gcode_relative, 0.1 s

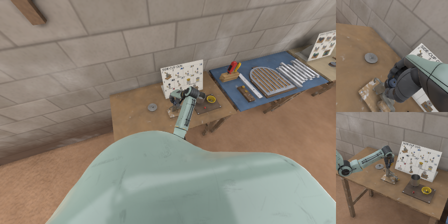R 565 -270 166, 0 1 -100, 96 26 0, 30, tips 19 31 148, 31 79 150, 8 82 150, -13 49 71. Base. Camera 92 -24 942, 46 -18 -87, -36 -93 0

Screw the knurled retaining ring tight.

G91 G1 X0.0 Y0.0 Z0.0 A0.2 B0.3 C-7.9 S15.3
M100 (ring) 0.0 0.6 -1.1
